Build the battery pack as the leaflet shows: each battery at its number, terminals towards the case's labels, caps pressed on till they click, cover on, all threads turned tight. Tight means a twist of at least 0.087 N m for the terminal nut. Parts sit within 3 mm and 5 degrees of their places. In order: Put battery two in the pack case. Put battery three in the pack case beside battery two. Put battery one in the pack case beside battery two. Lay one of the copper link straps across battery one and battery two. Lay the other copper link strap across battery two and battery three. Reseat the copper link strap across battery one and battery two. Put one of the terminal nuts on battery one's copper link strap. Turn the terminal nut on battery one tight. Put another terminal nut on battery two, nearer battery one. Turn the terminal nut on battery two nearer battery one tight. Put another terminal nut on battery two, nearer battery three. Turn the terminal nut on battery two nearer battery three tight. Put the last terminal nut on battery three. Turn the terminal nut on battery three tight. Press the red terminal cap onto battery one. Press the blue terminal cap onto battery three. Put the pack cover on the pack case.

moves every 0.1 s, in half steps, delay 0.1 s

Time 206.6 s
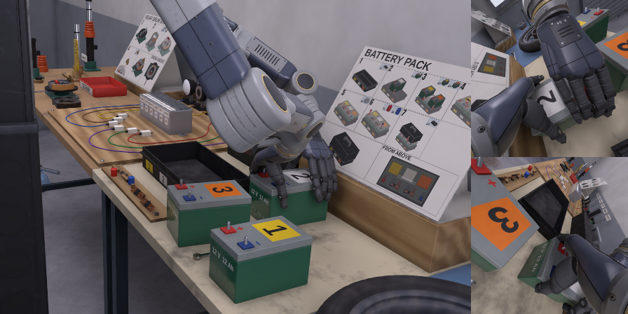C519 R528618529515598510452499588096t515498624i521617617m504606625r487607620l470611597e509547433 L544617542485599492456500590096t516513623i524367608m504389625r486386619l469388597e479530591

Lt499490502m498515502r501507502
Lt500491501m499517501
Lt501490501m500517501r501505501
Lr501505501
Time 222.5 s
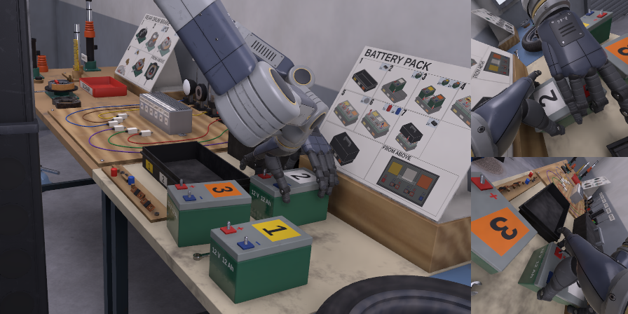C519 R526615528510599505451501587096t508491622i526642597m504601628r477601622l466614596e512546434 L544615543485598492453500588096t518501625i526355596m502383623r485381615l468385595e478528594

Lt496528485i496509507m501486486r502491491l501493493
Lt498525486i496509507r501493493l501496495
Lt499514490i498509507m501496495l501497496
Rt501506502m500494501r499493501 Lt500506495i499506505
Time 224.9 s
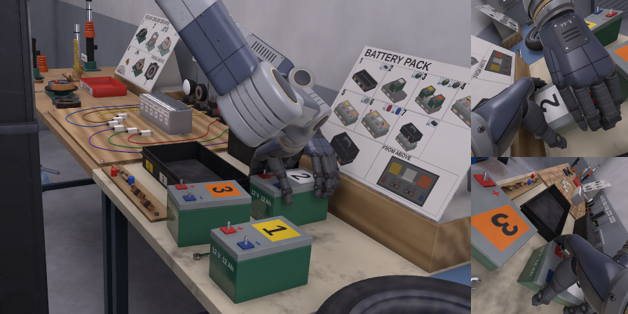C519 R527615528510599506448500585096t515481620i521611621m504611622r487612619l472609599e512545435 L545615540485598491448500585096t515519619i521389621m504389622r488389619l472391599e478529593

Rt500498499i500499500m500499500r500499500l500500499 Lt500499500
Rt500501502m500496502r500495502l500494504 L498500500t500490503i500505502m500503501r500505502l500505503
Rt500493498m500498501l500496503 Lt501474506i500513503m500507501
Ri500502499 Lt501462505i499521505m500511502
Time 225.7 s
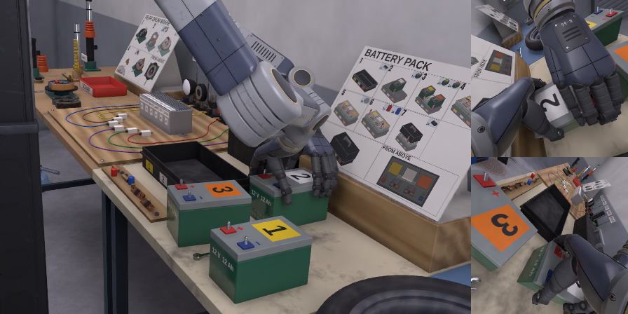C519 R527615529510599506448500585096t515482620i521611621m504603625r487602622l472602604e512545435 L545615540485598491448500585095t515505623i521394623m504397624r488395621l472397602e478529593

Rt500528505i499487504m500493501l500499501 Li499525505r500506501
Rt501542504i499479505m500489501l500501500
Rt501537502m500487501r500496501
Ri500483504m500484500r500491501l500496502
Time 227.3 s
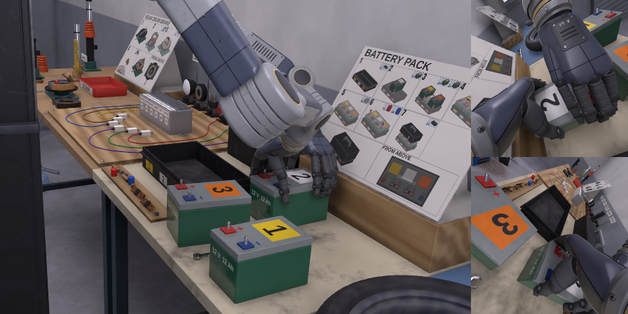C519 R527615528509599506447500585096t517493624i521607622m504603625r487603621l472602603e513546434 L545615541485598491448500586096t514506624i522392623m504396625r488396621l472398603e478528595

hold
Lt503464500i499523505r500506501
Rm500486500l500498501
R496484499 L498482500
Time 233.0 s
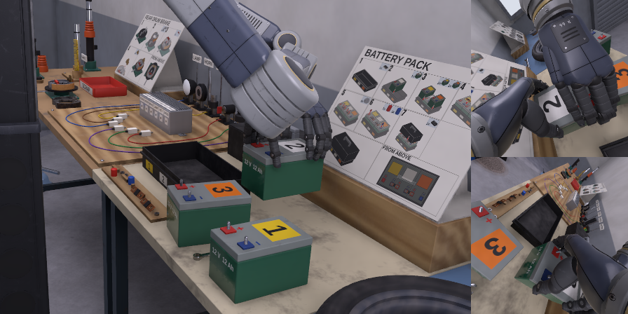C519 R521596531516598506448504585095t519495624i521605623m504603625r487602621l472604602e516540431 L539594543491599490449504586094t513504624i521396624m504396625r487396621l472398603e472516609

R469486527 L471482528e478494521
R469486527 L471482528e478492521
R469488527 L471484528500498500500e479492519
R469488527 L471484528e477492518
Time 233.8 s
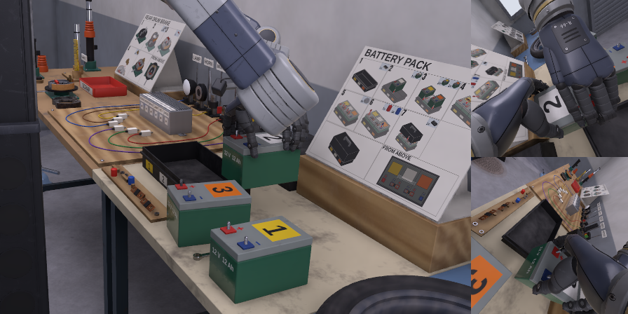C519 R510595544517598505448504585095t519495624i521605623m504603625r487602621l472604602e518543442 L528594555491599490449504586094t513505624i521396624m504396625r487396621l472398603e459515618

R466486523 L468484523e475492516
R466486521500502498500 L468484521e475492514
R465486518 L466484521e473492514
R465486518 L466484521e474492512
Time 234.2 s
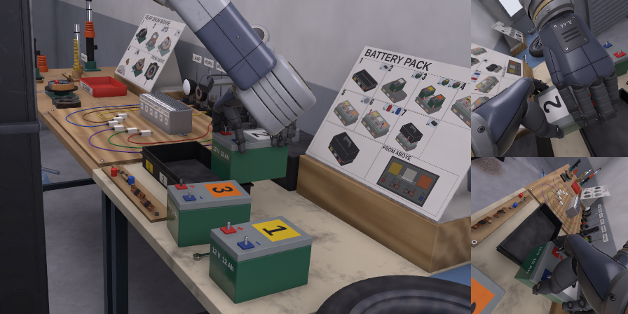C519 R503595550517598505448505586095t519495624i521605623m504603625r487602621l472604602e518545448 L521594561491599490449504586094t513505624i521396624m504396625r487396621l472398603e452515622

R465486518 L465484518e474492512
R463486518 L465484517500498498500e472492512
R463486516 L465484517e472492510
R463486516 L465484517e474492508
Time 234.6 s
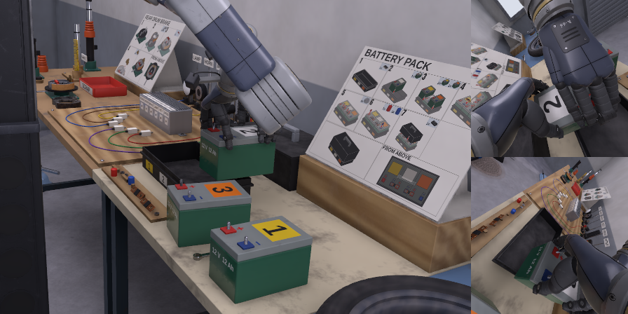C519 R496595554517598505448504586093t519496624i521605623m504603625r487602621l472604602e518547454 L514594566492599489449505586094t513505624i521396624m504396625r487396621l472398603e444514625

R463488516 L465484517e474490508
R463488514 L465484517e474490508
R465486515 L465484517e472488508
R465486517 L465484517e473490506
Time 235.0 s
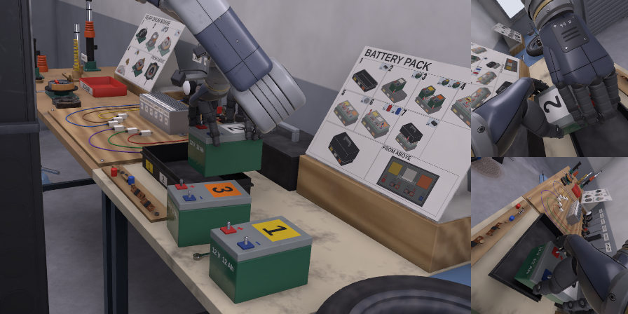C519 R489595559517598505449504586094t519495624i521605623m504603625r487602621l472604602e516548460 L507594570492599489449505586094t513505624i521396624m504396625r487396621l472398603e436513627

R465486518 L465484517e473492504
R465486518 L467484519e473490504
R465486518 L467484519e471490503
R467488519 L467484519e473492502
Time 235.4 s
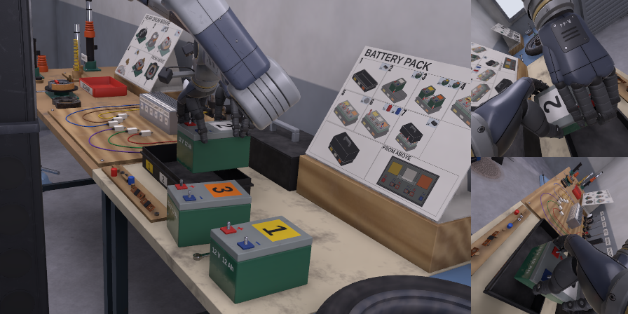C519 R481595564517598505449505586095t519495624i521605623m504603625r487602621l472604602e515548466 L500594575492599489449505586094t513505624i521396624m504396625r487396621l472398603e428512628

R467488519 L468484519e473490502
R468486519 L468484521e474492500
R468486519 L470484521e474492500
R470486519 L472484520e478494498
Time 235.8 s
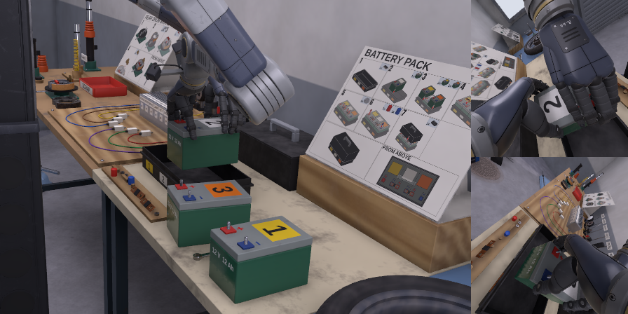C519 R475595569517598505448505586095t519495624i521605623m504603625r487603621l472604602e513548473 L493594581492599489449505586094t513505624i521396624m504396625r487396621l472398603e420511628

R475486516 L475484516e482492499
R480486513 L482484513e488490500
R485488508 L485484508e494494499
R489486504 L491484505e500494500
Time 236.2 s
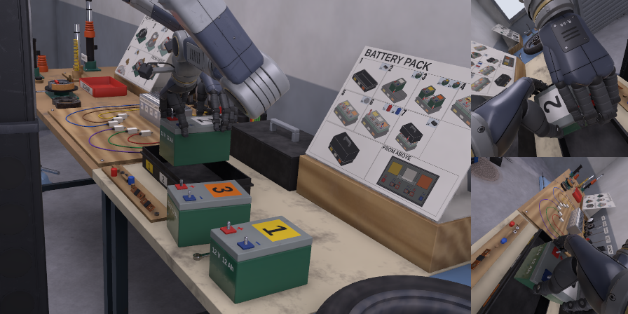C519 R470595573517598505448504586093t519496624i521605623m504603625r487602621l472604602e512548479 L488594585492599489449505586094t513505624i521396624m504396625r487396621l472398603e414511627

Le504496501
Le506494501
Le506494503
L497484495e506496501
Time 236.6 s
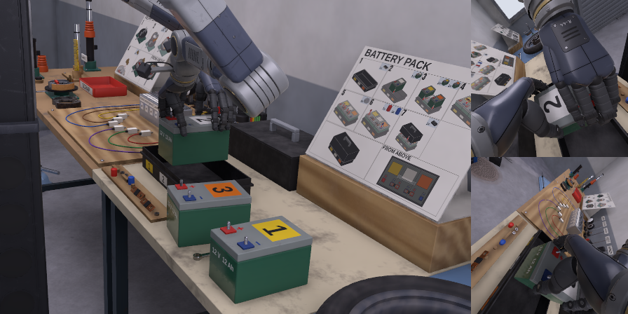C519 R469595574517598505449504586095t519495624i521605623m504603625r487602621l472604602e512547481 L488594586491599489449505586094t513505624i521396624m504396625r487396621l472398603e413510627

Le506498503
Le506496503
R497490495 L499486496e506496501
R497496491500500498500 L499490494502498498500e506502499
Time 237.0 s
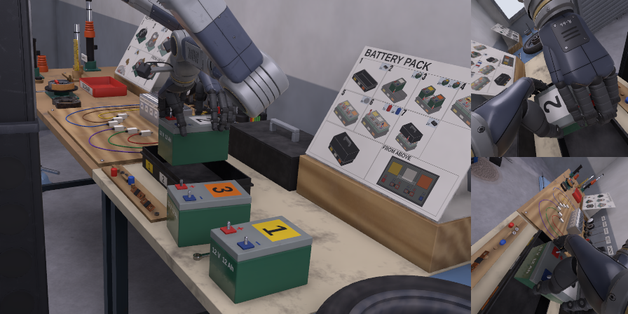C519 R469595574517598505448504586095t519495624i521605623m504603625r487602621l472604602e512548481 L487594586491599489449505586094t513505624i521396624m504396625r487396621l472398603e413511627

R497500491 L499496492e504504499
R497504493 L499500494e506504499
R497506493 L499502496502498498500e508504499
R497508495 L499504496e504506499
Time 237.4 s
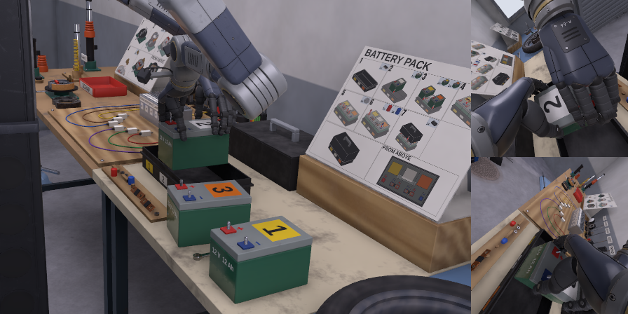C519 R469599573517598505448505585095t519495624i521605623m504603625r487602621l472604602e511548480 L488597585492599490449505586094t513505624i521396624m504396625r487396621l472398603e414512627

R497508495 L497506495e509510497
R497510495 L497506495e509510497
R497510495 L499506496e509510497
R497510495 L499506496e509510497
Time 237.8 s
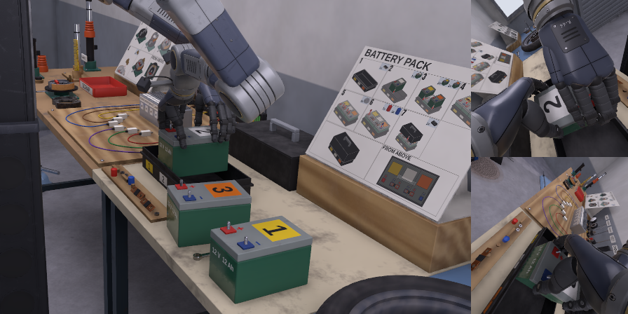C519 R469603574517598505448504585095t519495624i521605623m504603625r487602621l472604602e510549479 L487602585492599490449505586094t513505624i521396624m504396625r487396621l472398603e414515626

R497510495 L499506496e509510497
R497508495 L497506495e509508497
R497506495 L499504496e509508497
R497502495 L499500496e509508497
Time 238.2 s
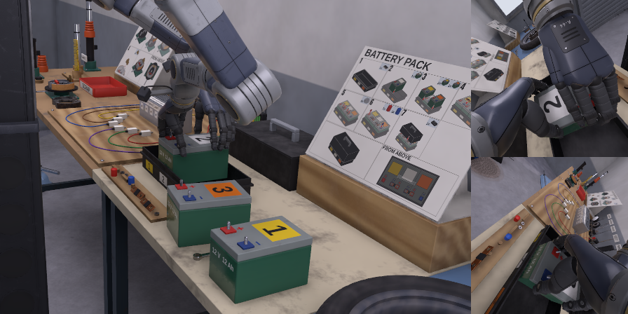C519 R469608573517598505448504585095t519495624i521605623m504603625r487602621l472604602e509551479 L488607585492599490449505586094t513505624i521396624m504396625r487396621l472398603e415518625

R497498495 L497494495e506504499
Le506494503
Le506494503
L499482496e506494503
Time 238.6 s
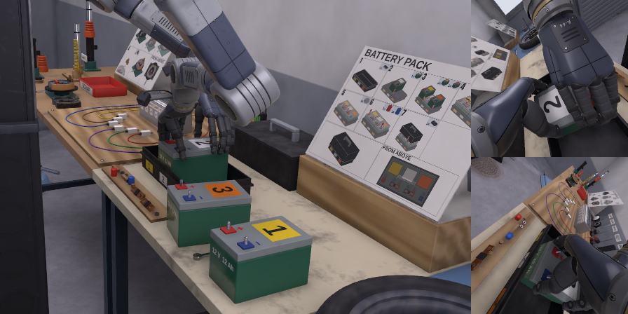C519 R469610573517598505448504585095t519495624i521605623m504603625r487602621l472604602e508551479 L487609585492599490449505586094t513505624i521396624m504396625r487396621l472398603e416520624

Le504496503
Le504496503
Le506496503
R499488496 L498486498e506496501
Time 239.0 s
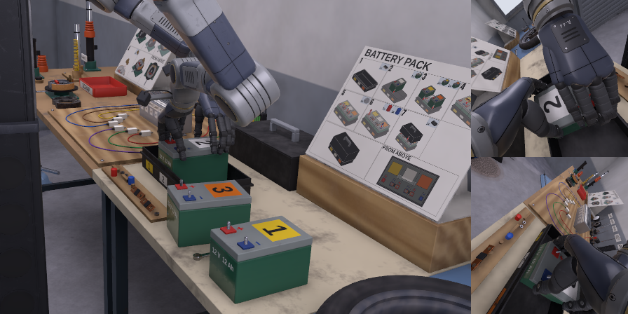C519 R469610573517598505448504585095t519495624i521605623m504603625r487602621l472604602e508551479 L488609585492599490449505586094t513505624i521396624m504396625r487396621l472398603e416520624

R498492498500500498500 L498490500502496498500e504498501
R498496498 L498492500e504504499
R499498496 L498494498e506504499
R497494495 L499490496e508500501
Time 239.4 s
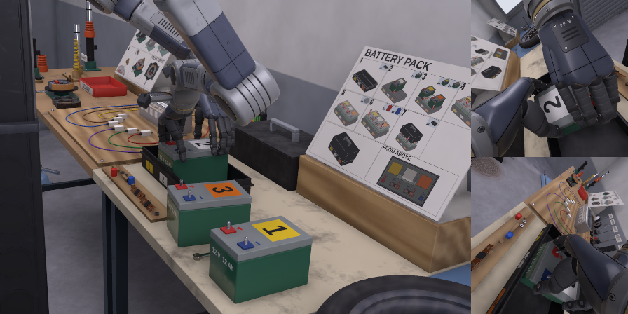C519 R470611574518598506448504585095t519495624i521605623m504603625r487602621l472604602e508551479 L488610586492599490448505585094t513505624i521396624m504396625r487396621l472398603e415521624

L499490496e508498501
R499494496 Le508500501
Le508498503
Le508498503
Le508498503
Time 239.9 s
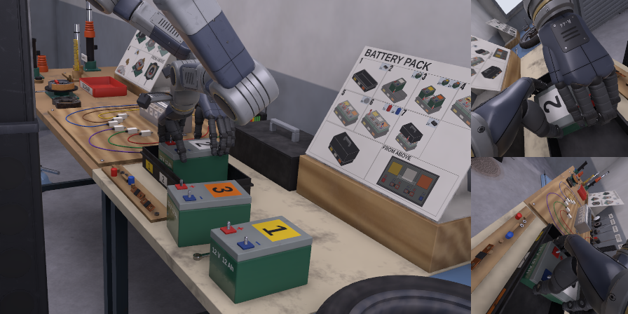C519 R470611574518598506448504585094t519495624i521605623m504603625r487602621l472604602e508551479 L488610585493599490448505585094t513505624i521396624m504396625r487396621l472398603e416521624

Le508498503
R499504496498500500500t499517501i500491502m500493500r500497501 L499504496500498500500t501482502i499510502m500504500r500503501e506498503
Rt501500500i500500501m500500501r500500501 Lt499500500i500501500m500500501r501500500e506498503
Rt500499500i500502499m500502500r500502500l500502499 Lt500501500i500498500m500498500r500498500l500498499
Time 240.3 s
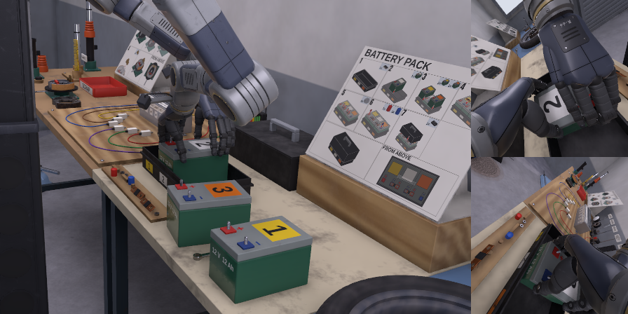C519 R469612574517598506448503585094t519495624i521605623m504603625r487602621l472604602e508551479 L488610585493599489448505585094t513505624i522396624m504396625r488396621l472398603e416521624

Rt500498500i500502499m500502500r500502500l500503498 Lt500502500i500498500m500497500r500497500l500497498
Rt500497500i500501498m500503499r500504500l500504497 Lt501502500i500496499m500496498r500496499l500495497
Rt500492498i501508494m500507496r500508498l500508494 Lt501506499i500494497m500492496r500493497l500491494
Rt498485493i501514490m500509495r500509496l500509493 Lt502512495i500492496m500491495r500492496l500490493
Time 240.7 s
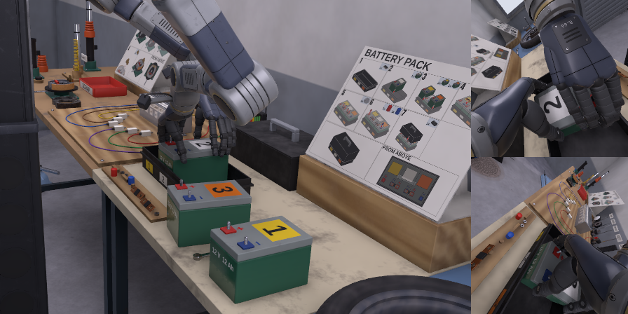C519 R469612574517598505448504585096t519491624i520609622m504606625r487605621l472607600e508551479 L488610585493599489447505585096t513510623i522393624m504393625r488393621l472395601e416521624

Rt497487494i500511494m500506497l500505496 Lt502512494i500495496m500495497r500495497
Rt497495497i500504499r501503498l500501500 Lt501506497l500498498
Rt500501500i500497503l500497503 Lt500500499i500498498l500502502
Ri500494504l500497503 Ll500503503
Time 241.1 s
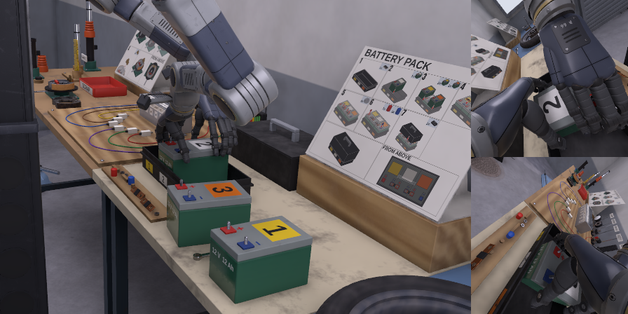C519 R469612573518598505448505585096t516478618i521621614m504614621r487614618l472615594e508551479 L488611585493599490447505585096t515521618i522388621m504386621r488386617l472386595e416521624

Rt500501500i500494504
Rt498501500
Ri500497502
hold
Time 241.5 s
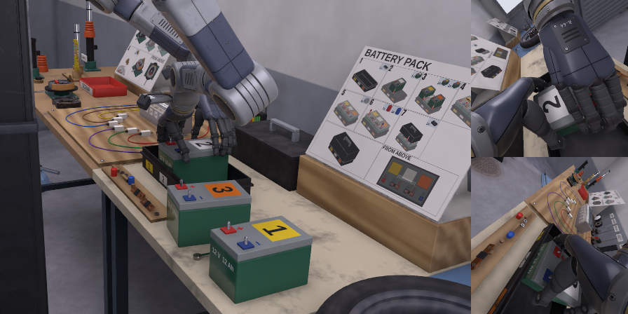C519 R469612574518598505448505585096t516480619i521614619m504614621r488614618l472612597e508551479 L488611585493599490447505585096t515519619i522387620m504386621r488386617l472389598e416521624

hold
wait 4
R501496496 L501498496
hold
R499498496
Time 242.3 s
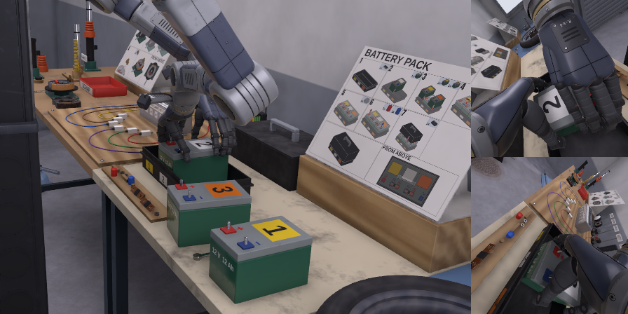C519 R470612573518598505448505585096t515481619i521613620m504614621r488614618l472612597e508551479 L488611585493599490447505585096t515519619i522387620m504386621r488386617l472389598e416521624

hold
hold
R498480498 L498482498
R498460498 L498462498
R500442498 L500442498
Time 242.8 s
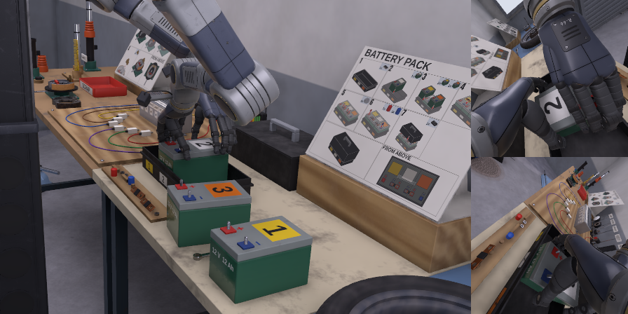C519 R470609573518598505448505585096t515481619i521613620m504614621r488614618l472612597e508551479 L488608585493599490447505585096t515519619i522387620m504386621r488386617l472389598e416520624

R498434498 L500432498
R498444498e519482509 L498442498e496460512
R499462496 L498460498
R500480498 L498480498
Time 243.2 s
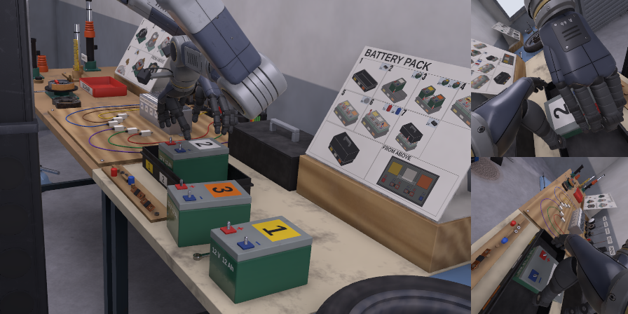C519 R470596573518598505448505585096t515481619i521613620m504614621r488614618l472612597e512547481 L488595585493599490447505585096t515519619i522387620m504386621r488386617l472389598e414511627

hold
hold
hold
R499498496 B499500499
B491502489
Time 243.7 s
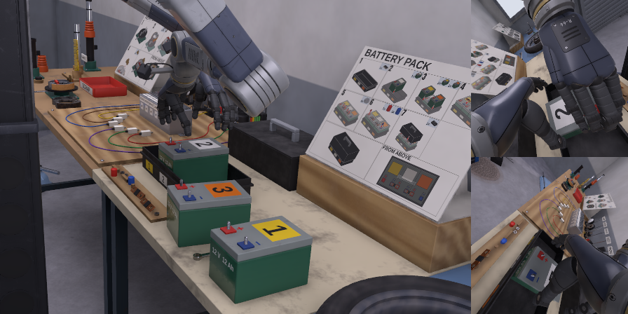C519 R470596573518598505448505585096t515481619i521613620m504614621r488614618l472612597e512547481 L488594585493599490447505585096t515519619i522387620m504386621r488386617l472389598e413510627

B476505472
B463508456
B458509450
B462508455
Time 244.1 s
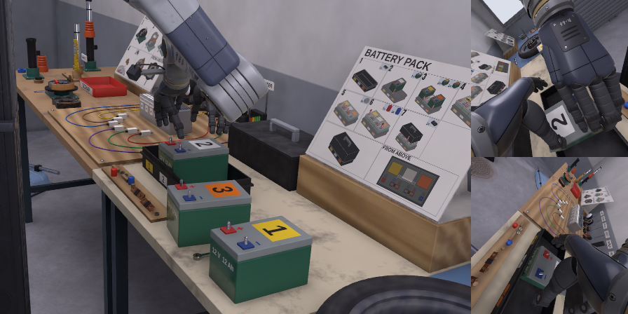C519 R466596567518598503457505590096t515481619i521613620m504614621r488614618l472612597e501547473 L485595577492599490456505590096t515519619i522387620m504386621r488386617l472389598e414510626

B473505469
B489502487
hold
hold
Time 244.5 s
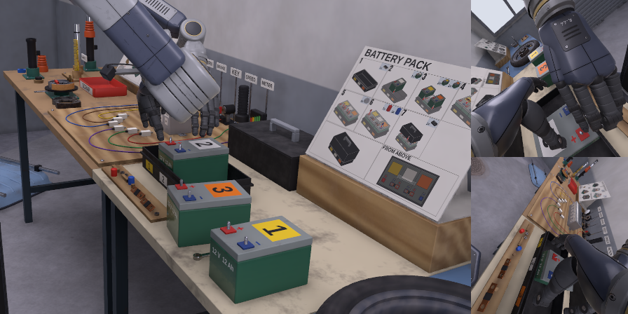C519 R459595561519598502463505593096t515481619i521613620m504614621r488614618l472612597e486547463 L479594570492599491463505593096t515519619i522387620m504386621r488386617l472389598e415510624

L505500497
hold
hold
hold
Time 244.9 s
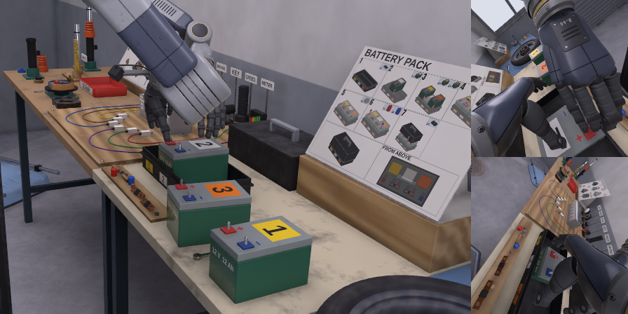C519 R461595562518598502463505593096t515481619i521613620m504614621r488614618l472612597e487547463 L481594570491599491463505593096t515519619i522387620m504386621r488386617l472389598e415510625

hold
hold
hold
R503500482 L503500482
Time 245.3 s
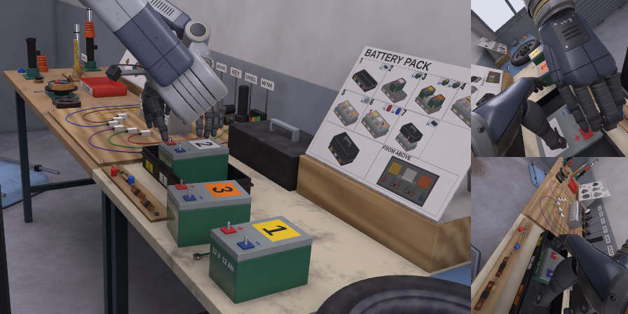C519 R461596562518598502463505593096t515481619i521613620m504614621r488614618l472612597e487547463 L481595570491599491463505593096t515519619i522387620m504386621r488386617l472389598e415510625

R508500465 L508500465
R515500446502500502500 L515502444502500502500
R524502431 L524504431e564502492
R529504422502500502500 L529504422502500502500e575502488
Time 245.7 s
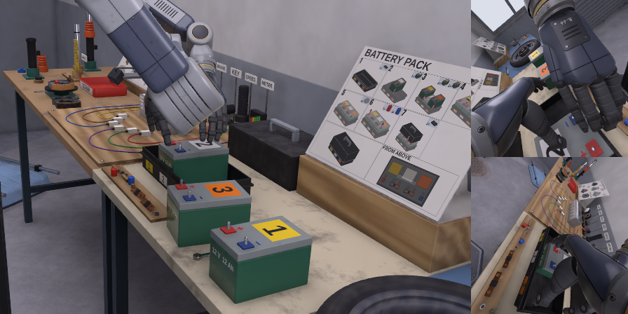C519 R464596553517598503463504593096t515481619i521613620m504614621r488614618l472612597e486549456 L484595562490599492463504593096t515519619i522387620m504386621r488386617l472389598e420511624

R530504418499500504500e492500414 L532504418502500502500e578506482
R530504416499500504500e496490414 L530504416500500502500e581508475
R530504416500500502500e496482414 L530504418500500502500e582506469
R528504415500500502500 L530506418502500502500e581506463
